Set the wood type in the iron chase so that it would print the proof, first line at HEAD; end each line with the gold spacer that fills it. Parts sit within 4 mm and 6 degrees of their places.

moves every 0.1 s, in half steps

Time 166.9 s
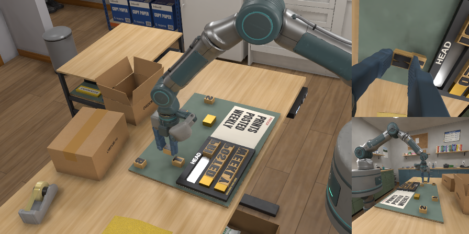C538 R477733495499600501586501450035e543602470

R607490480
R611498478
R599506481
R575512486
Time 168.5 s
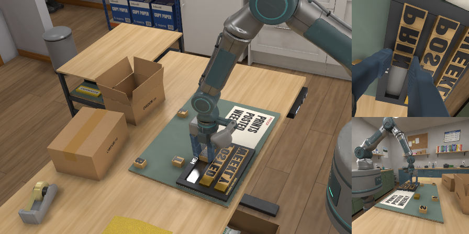C538 R505740490500600500586500450035e550593472

hold
hold
R502498500500500500510
R502498500500500500505
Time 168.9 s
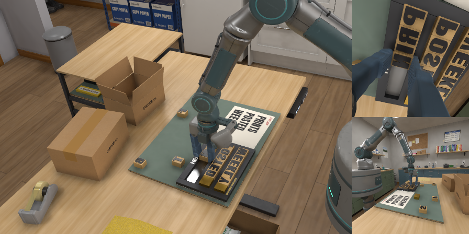C538 R505740490500600500586500450035e550593472

hold
hold
hold
R502496500
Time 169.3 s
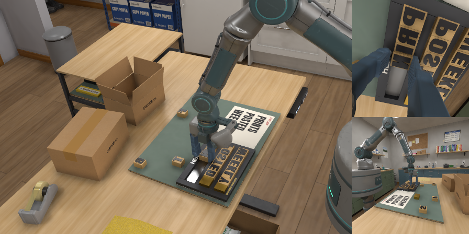C538 R505740490500600500586500450040e550593472

R502492500
R504476498
R500462496
R476464495
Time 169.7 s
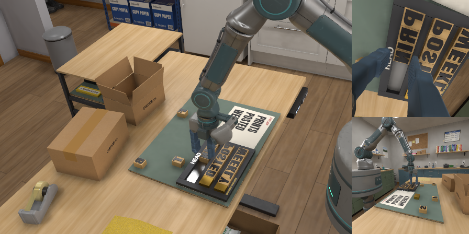C538 R505735490500600500586500450040e552590471

R448480495
R419490492
R407494491
R417502492
